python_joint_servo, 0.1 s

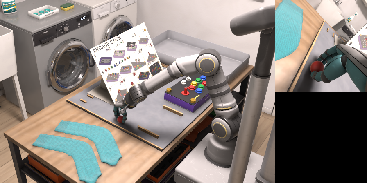R joints 13 21 35 112 -65 32 81, 519 107 36, 0 0 -100, 98 -21 0, 28, tips 13 18 104, 18 58 106, 3 58 105. Torso joints 499. Base. Camera -305 1063 1023, 50 -66 -55, -79 -61 1
arm.servo_j([0.219, 0.368, 0.604, 1.963, -1.137, 0.557, 1.414])
arm.gripper.move(0.028)
arm.move_thumb(0.013, 0.018, 0.104)
arm.move_index(0.018, 0.058, 0.106)
arm.move_middle(0.003, 0.058, 0.105)
torso.move(0.499)
base.move(0.000, 0.000, 0.000)

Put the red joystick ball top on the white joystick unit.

arm.servo_j([0.337, 0.243, 0.698, 1.932, -0.874, 0.605, 1.137])
arm.gripper.move(0.013)
arm.move_thumb(0.014, 0.027, 0.102)
arm.move_index(0.017, 0.051, 0.104)
arm.move_middle(0.003, 0.055, 0.104)
